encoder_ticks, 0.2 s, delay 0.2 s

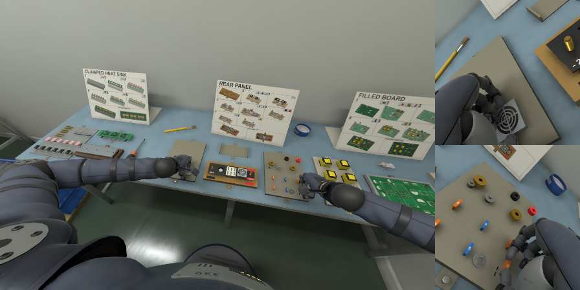R joints 50 72 -83 123 25 -51 70, 449 -285 837, 0 0 -100, 100 6 0, 6, tips 18 32 107, 19 60 108, 7 44 65, -10 42 57, -22 41 52. L joints 49 60 -86 120 18 -62 79, 457 231 809, 0 0 -100, -100 -1 0, 24, tips 16 -20 107, 17 -73 108, 6 -43 74, -10 -40 66, -22 -39 59. Torso joints 719. Base. Camera 126 15 1427, 64 13 -76, 19 -98 0
2612,2868,1105,3443,2331,1462,2841,6,18,32,107,19,60,108,7,44,65,-10,42,57,-22,41,52,2604,2734,1075,3411,2252,1345,2950,24,16,-20,107,17,-73,108,6,-43,74,-10,-40,66,-22,-39,59,719,0,0,2048

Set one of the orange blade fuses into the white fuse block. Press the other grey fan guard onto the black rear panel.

2612,2868,1105,3443,2331,1462,2841,0,18,35,105,19,56,106,7,45,65,-10,43,57,-21,41,52,2606,2735,1076,3414,2255,1343,2948,9,16,-23,106,17,-69,107,6,-43,70,-10,-40,62,-21,-39,56,719,0,0,2048
